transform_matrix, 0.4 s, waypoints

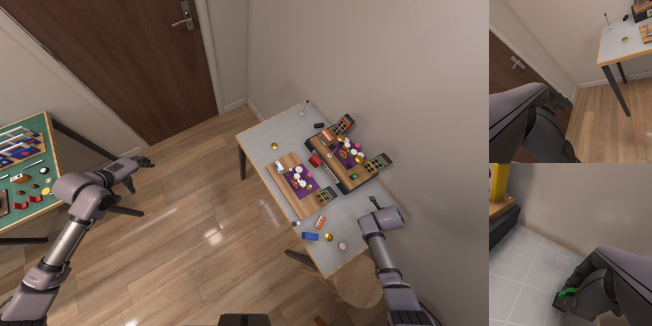R 307 -607 837, 0 -1 -100, 24 -97 0, 2, tips 15 38 125, 21 55 126, 5 56 125, -11 40 60, -27 37 54. L 419 392 1031, 0 0 -100, -93 37 0, 96, tips 15 12 123, 26 -105 124, 5 -106 125, -16 -106 122, -40 -102 103. Base. Head 0 69. Camera 216 0 1707, 36 0 -93, 0 -100 0
right matrix: 0.970 0.244 -0.005 0.307 0.244 -0.970 -0.005 -0.607 -0.006 0.004 -1.000 0.837; gripper: 0.002; thumb: 0.015 0.038 0.125; index: 0.021 0.055 0.126; middle: 0.005 0.056 0.125; ring: -0.011 0.040 0.060; little: -0.027 0.037 0.054
left matrix: -0.374 -0.927 -0.002 0.419 -0.927 0.374 0.001 0.392 0.000 0.002 -1.000 1.031; gripper: 0.096; thumb: 0.015 0.012 0.123; index: 0.026 -0.105 0.124; middle: 0.005 -0.106 0.125; ring: -0.016 -0.106 0.122; little: -0.040 -0.102 0.103
base: 0.000 0.000 0.000
head: 0.002 1.200

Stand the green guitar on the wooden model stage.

right matrix: 0.947 0.320 0.003 0.310 0.320 -0.947 -0.017 -0.538 -0.003 0.017 -1.000 0.884; gripper: 0.000; thumb: 0.017 0.053 0.119; index: 0.020 0.046 0.123; middle: 0.005 0.051 0.122; ring: -0.011 0.041 0.057; little: -0.027 0.038 0.052
left matrix: -0.374 -0.927 -0.002 0.419 -0.927 0.374 0.001 0.392 -0.001 0.002 -1.000 1.031
